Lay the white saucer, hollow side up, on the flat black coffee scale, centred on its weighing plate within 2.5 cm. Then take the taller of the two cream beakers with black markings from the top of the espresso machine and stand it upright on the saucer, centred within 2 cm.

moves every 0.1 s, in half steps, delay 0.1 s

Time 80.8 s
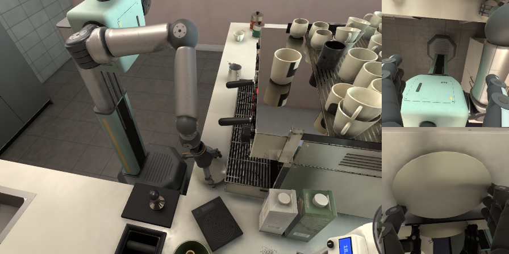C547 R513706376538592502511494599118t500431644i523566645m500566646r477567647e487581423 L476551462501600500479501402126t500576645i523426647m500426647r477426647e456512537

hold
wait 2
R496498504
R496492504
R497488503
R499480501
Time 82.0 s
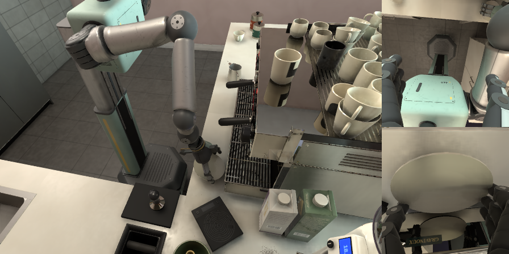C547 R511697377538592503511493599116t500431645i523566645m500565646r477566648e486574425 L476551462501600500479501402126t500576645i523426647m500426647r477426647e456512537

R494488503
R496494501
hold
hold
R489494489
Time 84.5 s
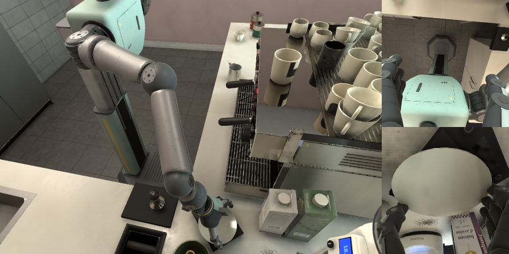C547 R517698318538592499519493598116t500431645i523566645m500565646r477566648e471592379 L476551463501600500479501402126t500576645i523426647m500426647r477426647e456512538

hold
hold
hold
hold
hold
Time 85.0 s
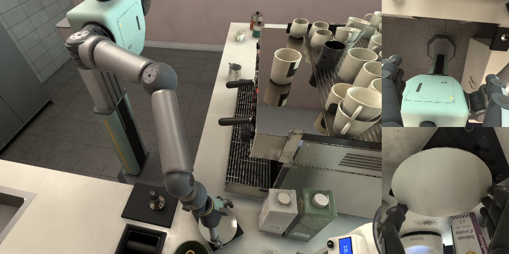C547 R517698318538592499519493598116t500431645i523566645m500565646r477566648e471592379 L476551462501600500479501402126t500576645i523426647m500426647r477426647e456512537

hold
hold
hold
hold
hold
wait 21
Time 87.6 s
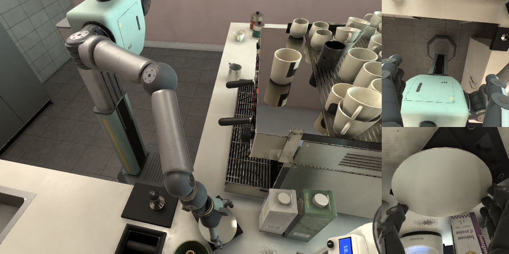C547 R517698318538592499519493598116t500431645i523566645m500565646r477566648e471592379 L476551462501600500479501402126t500576645i523426647m500426647r477426647e456512538

hold
hold
hold
hold
hold
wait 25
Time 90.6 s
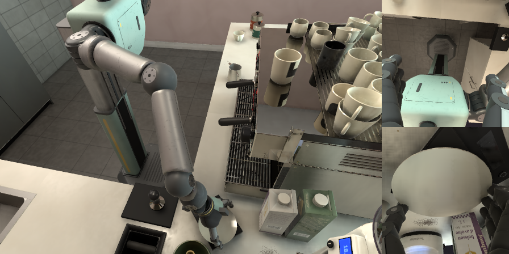C547 R517698318538592499519493598116t500431645i523566645m500565646r477566648e471592379 L476551462501600500479501402126t500576645i523426647m500426647r477426647e456512538

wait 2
R497500503t500511502i500491502m500499500r500499500
R497496503t500502500i500499500m500499500r500499500
Rt500499500i500501500m500500501r500501500
R499496504m500500501r500502500
Rt500499500r500503500
Rt500499500i500500501m500501500
Rt500496501i500503501m500503500r500504500
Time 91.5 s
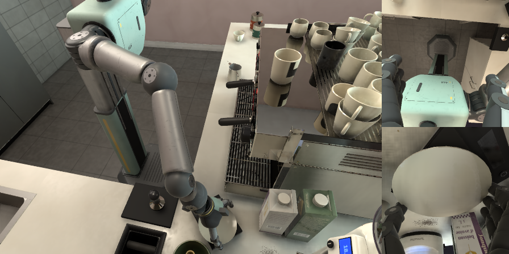C547 R517698318538592499519493598121t500429644i523569644m500567646r477568648e471591379 L476551462501600500479501402126t500576645i523426647m500426647r477426647e456512538

Rt500493500i500509501m500508500r500508497
Rt500492498i500510499m500510498r500512495
Rt500491496i500509497m500510496r500514493
Rt500492495i500506496m500509495r500512493
Rr500507495
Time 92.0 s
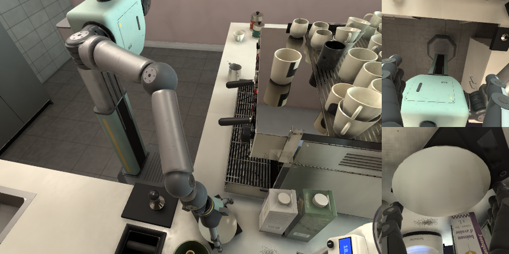C547 R517698318538592500519493598126t500420642i523581644m500579644r477582643e471591379 L476551462501600500479501402126t500576645i523426647m500426647r477426647e456512538

Rr500502498
Rm500501499
Rr500498501
hold
R497494503t500501501i500496502m500498501r500499501
R497480503t500504503i500493504m500495504r500496503
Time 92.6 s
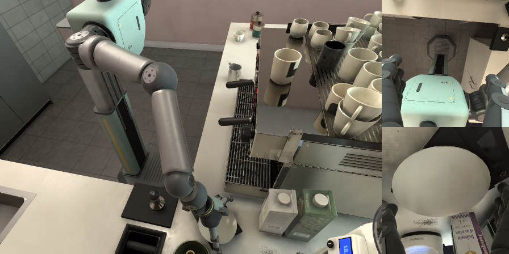C547 R517698318538592500519493598126t500415639i523584641m500584641r477584640e471591379 L476551462501600500479501402126t500576645i523426647m500426647r477426647e456512538

R499460504500498500500t500508505i500490505m500491505r500493505
R494436511503492500500t500510505i500489504m500489505r500490506
R487416518507486499500t500511504i500495502m500493503r500489504
R480402528509482497500t500503502i500497501r500493502
R476396535509480497500t500499500i500498500m500497500
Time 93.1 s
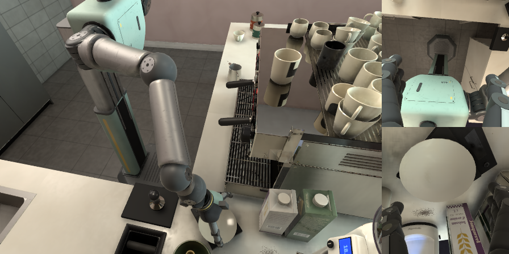C547 R515683320539592505512490599126t500426645i523572646m500573646r477573646e471579380 L476551462501600500479501402126t500576645i523426647m500426647r477426647e456512538

R478394541510480499500t500499500r500498500e483428506
R478396544510480499500t500503500m500498500e470416498
R483396545509478497500t500502500i500499500e458406497
R485396545507478496500t500505502i500497501m500497501r500497501e453410501
R491398545504480496500t500502500i500500501m500499500r500501500e456420507
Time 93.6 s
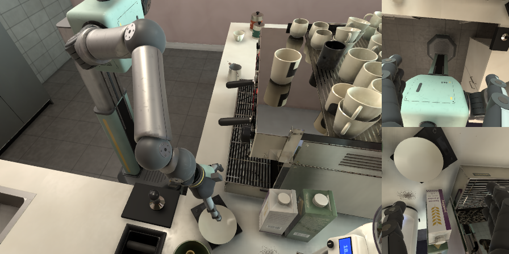C547 R510655331539590519492482598126t500426645i523570646m500570647r477570647e463556382 L476551462501600500479501402126t500576645i523426647m500426647r477426647e456512537

R498398547504482496500i500501500m500501500r500501500e455426511
R508396545501484496500e457430519
R517398545497486494500m500501500e470442529
R526400547494490494500
R536404548492494494500
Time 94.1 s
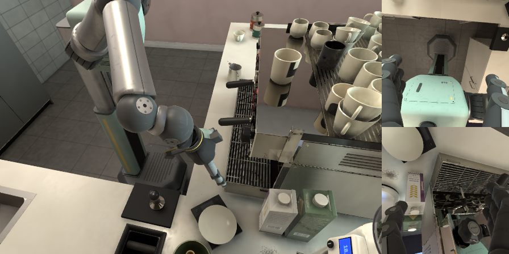C547 R513624344540588525476484596125t500428645i523570647m500570647r477570647e454537391 L476551462501600501479501402126t500576645i523426647m500426647r477426647e456512538

R546410550489496494500
R553418551486498494500
R560424556484498496500
R565432560487498496500
R567436566487496496500
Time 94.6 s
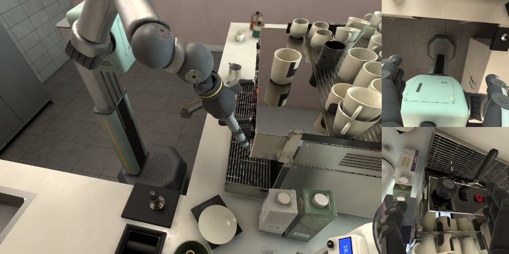C547 R527605356543589515474496596125t500428645i523570647m500570647r477570647e454528409 L476551462501600500479501402126t500576645i523426647m500426647r477426647e456512537

R566442570490492496500
R560446575494488497500
R557448581497486497500
R552450584500484497500
R545450588501482499500
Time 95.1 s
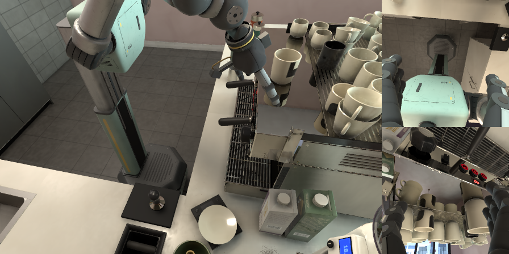C547 R545589378544589515463503593125t500428645i523570647m500570647r477570647e456527417 L476551462501600500479501402126t500576645i523426647m500426647r477426647e456512537

R535454587504480499500
R526458578504482499500
R515470555504488499500
R507480538504492499500
R500490520
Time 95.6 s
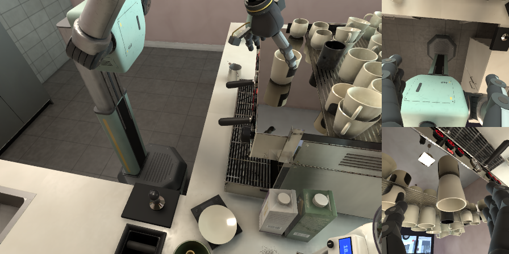C547 R552579395542588523451500587125t500428645i523570647m500570647r477570647e456528415 L476551462501600500479501402126t500576645i523426647m500426647r477426647e456512537

hold
R497498503
hold
R499500504t500502500i500498500m500499500r500499500
R508510509t500506500i500495500m500495500r500495500
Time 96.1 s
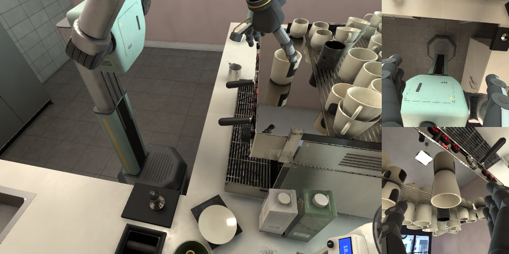C547 R552579396542587524451500587125t500428645i523570647m500570647r477570647e456528415 L476551462501600500479501402126t500576645i523426647m500426647r477426647e456512537

R521524516t500509500i500492500m500492500r500492500
R537540523t500510500i500490500m500490500r500490500
R546552530t500509500i500490500m500490500r500490500
R546558530t500507500i500496500m500496500r500496500
R539556526t500505500i500496500m500496500r500496500
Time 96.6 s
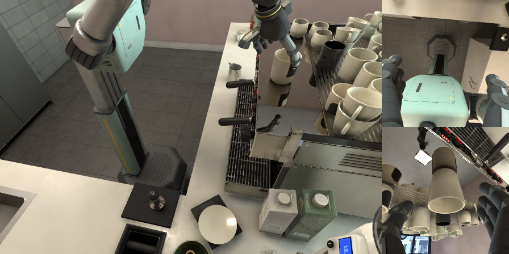C547 R561589401542588524451499587100t500440645i523557647m500558647r477557647e464535417 L476551462501600500479501402126t500576645i523426647m500426647r477426647e456512537

R527544519t500500501i500499500m500499500r500499500
R513530513t500508501i500492500m500492500r500492500
R503514509t500498500i500498500m500498500r500498500
Rt500501499m500499500r500499500
R496498501t500507499i500496500m500496500r500496500
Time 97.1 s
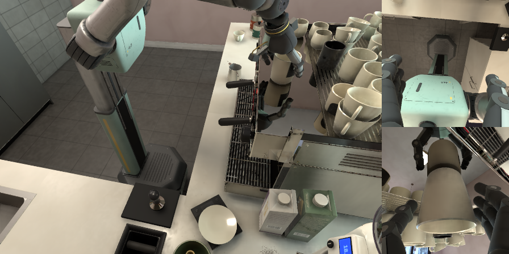C547 R567598404542587524451500587091t500444646i523552647m500553647r477553647e468538419 L476551462501600500479501402126t500576645i523426647m500426647r477426647e456512537

Rt500519499i500490500m500490500r500490500
Rt500499500i500501500m500501500r500501500
hold
R497502503t500495500i500498500m500498500r500498500
R496506504t500503499i500491499m500491499r500491499
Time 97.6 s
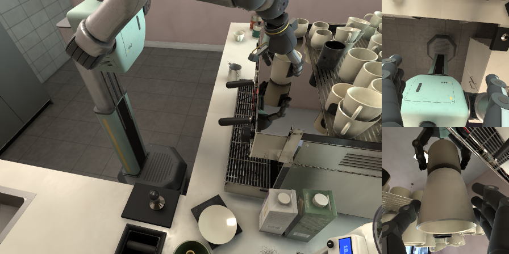C547 R567598404542587524451500587086t500448646i523551647m500552647r477551647e468538419 L476551462501600500479501402126t500576645i523426647m500426647r477426647e456512537

R496506504t500509499i500489499m500489499r500489499
Rt500511499i500489500m500490500r500490500
Rt500509499i500495500m500495500r500495500
Rt500507500i500495500m500501500r500495500
Rt500501500i500498500m500497500r500498500
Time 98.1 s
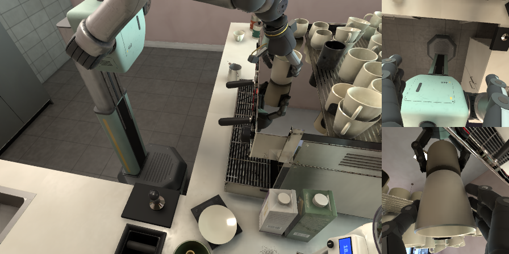C547 R567600404542587524451500587067t500456645i523538646m500541647r477538646e468538420 L476551462501600500479501402126t500576645i523426647m500426647r477426647e456512537

Rt500513499i500491499m500488499r500492499
Rt500526495i500485498m500481498r500486498
Rt500530493i500484497m500480497r500485497
R496488501t500533492i500481497m500476496r500482497
R494472500t500531493i500482497m500477496r500483497
R489460497t500528493i500484497m500478496r500484497
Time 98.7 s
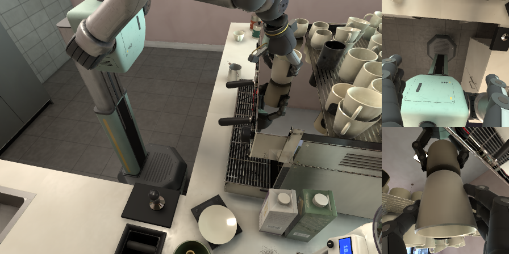C547 R567597404542588524451500587063t500458645i523534646m500539647r477534646e467538419 L476552462501600500479501402126t500576645i523426647m500426647r477426647e456512537

R480460494t500527494i500485497m500480496r500486497
R482470496t500525495i500486498m500481497r500487498
R489484500t500524495i500487498
Rt500524496r500488498
R499498504t500523496m500482497
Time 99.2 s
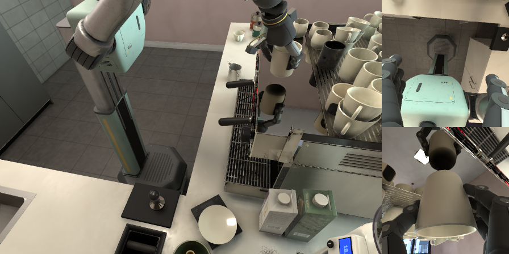C547 R564591402542587524451500587064t500458645i523534647m500539647r477534646e465536417 L476551462501600500479501402126t500576645i523426647m500426647r477426647e456512537

hold
Ri500488498
hold
R493496504
R493498504
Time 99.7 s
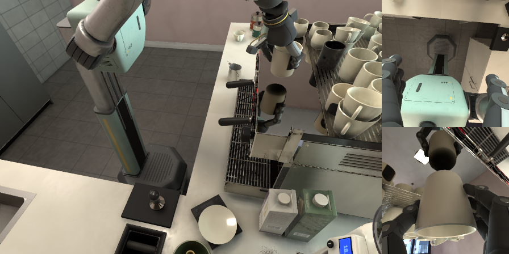C547 R564592403542587524451500587064t500458645i523534647m500539647r477534646e465536418 L476551462501600500479501402126t500576645i523426647m500426647r477426647e456512537

hold
hold
hold
R483494491
R468490479
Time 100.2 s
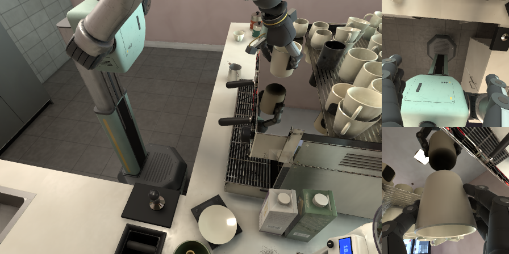C547 R563592402542588524451500587064t500458645i523534647m500539647r477534646e465535418 L476552462501600500479501402126t500576645i523426647m500426647r477426647e456512537

R447488460499504499500
R430488446500508500500
R418486437500512500500
R413492431500514500500
R413498431500518500500
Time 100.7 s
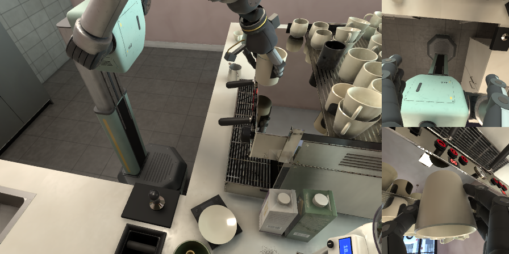C547 R545590386544587520458500591064t500458645i523534647m500539647r477534646e457527421 L476551462501600500479501402126t500576645i523426647m500426647r477426647e456512537

R414504430500522500500
R417510430499524501500
R417518430499524501500
R423528430499526501500
R428540430500528500500
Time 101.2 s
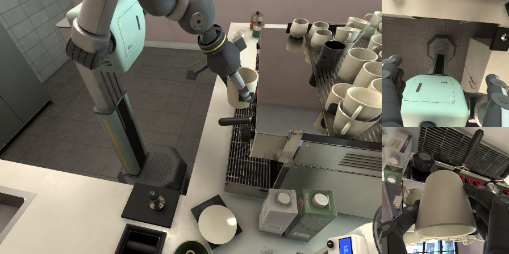C547 R522596363548587509482500598064t500458645i523534647m500539647r477534646e451523423 L476551462501600500479501402126t500576645i523426647m500426647r477426647e456512537

R436552432500530500500
R443562433499530501500
R454572436499528501500
R464582440499528501500
R474588445499528501500
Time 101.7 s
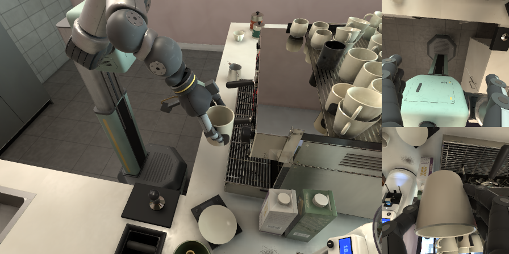C547 R510616345548587496509500600064t500458645i523534647m500539647r477534646e456527417 L476551462501600500479501402126t500576645i523426647m500426647r477426647e456512537

R481590449500528500500
R488594453500526500500
R493596456499526501500
R499598459499524501500
R503600463499524499500
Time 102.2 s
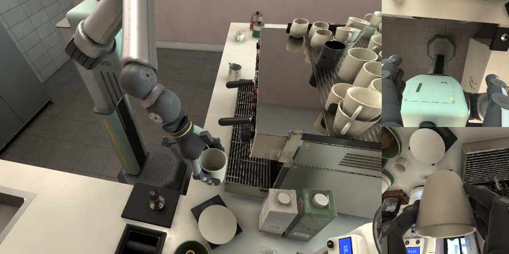C547 R508640332546588486530500595064t500458645i523534647m500539647r477534646e466540407 L476551462501600500479501402126t500576645i523426647m500426647r477426647e456512537

R506600466499524499500
R507600468500524500500e529564466
R509602472499524501500e529568466
R509602475497522500500e536582479
R509596480499520499500e540596489
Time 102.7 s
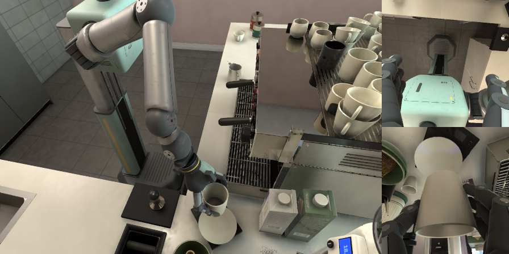C547 R510669323541588476550500586064t500458645i523534647m500539647r477534646e475558399 L476551462501600500479501402126t500576645i523426647m500426647r477426647e456512537

R509590486499516499500e538602499
R507572493500512500500e525578500
R503552497500508500500e511550494
R500532500
R497520503
